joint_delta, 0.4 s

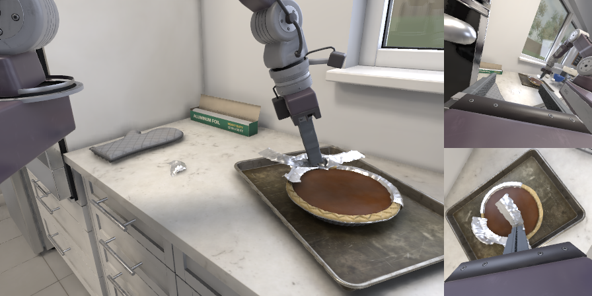R joints 76 46 103 -16 13 32, 163 -650 125, 2 -33 -94, -100 3 -3, 2. L joints 29 52 117 70 89 17, 386 88 283, 16 -98 -7, -98 -17 12, 110. Torso joints 838. Camera -392 -475 375, 93 1 -38, 0 -100 -3

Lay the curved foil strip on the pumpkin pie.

R577573429381492688503
